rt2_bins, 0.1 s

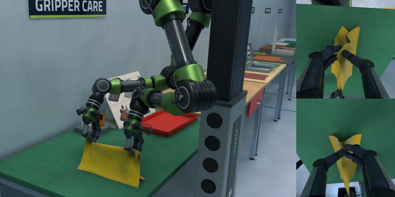R 399 208 118, 1 -1 -100, -3 -100 1, 0, tips 0 -7 143, 12 6 145, -12 5 145. L 176 228 117, 3 -5 -100, 4 100 -5, 0, tips 0 -1 142, 12 -16 145, -12 -17 145. Base. Camera -474 1321 697, 46 -85 -26, -88 -48 4

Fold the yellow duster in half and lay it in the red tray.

0 132 124 141 128 128 128 255 128 128 128 128 128 128 128 128 128 133 123 141 123 123 128 255 128 128 128 128 128 128 128 128 128 128 128 128
